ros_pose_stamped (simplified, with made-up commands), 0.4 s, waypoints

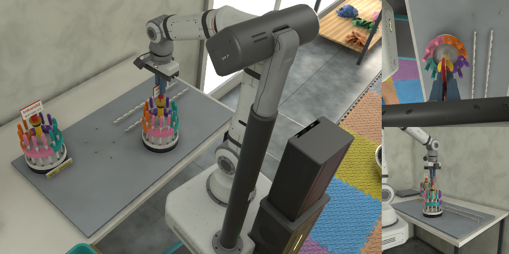R 398 35 255, 0 0 -100, 98 18 0, 4. Base. Camera -361 610 1033, 51 -49 -70, -64 -76 6
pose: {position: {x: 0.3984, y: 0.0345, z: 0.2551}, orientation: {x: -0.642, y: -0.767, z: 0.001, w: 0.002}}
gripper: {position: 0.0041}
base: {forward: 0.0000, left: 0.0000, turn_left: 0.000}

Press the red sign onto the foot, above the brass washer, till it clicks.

pose: {position: {x: 0.3984, y: 0.0344, z: 0.2391}, orientation: {x: -0.642, y: -0.766, z: 0.001, w: 0.002}}
gripper: {position: 0.0003}
base: {forward: 0.0001, left: 0.0000, turn_left: 0.000}
